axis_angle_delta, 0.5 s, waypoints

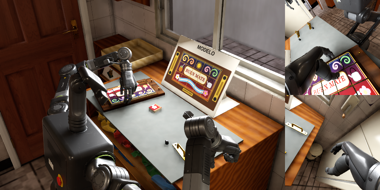R 412 -380 1035, 0 0 -100, 98 -20 0, 58, tips 15 10 125, 24 83 125, 7 83 126, -10 40 66, -22 39 60. L 433 322 931, -14 18 -97, 21 97 14, 59, tips 15 -10 125, 23 -83 125, 7 -85 125, -10 -42 60, -22 -40 55. Base. Camera -189 -882 1811, 44 72 -54, 83 -56 -7

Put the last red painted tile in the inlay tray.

right position: 0.0 0.0 0.0; gripper: 5.8; thumb: 0.0 0.0 0.0; index: 0.0 0.0 0.0; middle: 0.0 0.1 0.0; ring: 0.0 0.0 0.0; little: 0.0 0.0 0.0
left position: 0.0 0.0 0.4; rotation: 0.93 0.21 -0.30 0.1; gripper: 5.9; thumb: 0.0 0.1 0.0; index: 0.0 0.0 0.0; middle: 0.0 0.1 0.1; ring: 0.0 0.1 0.5; little: 0.0 0.1 0.4
base: 0.0 0.0 0.0
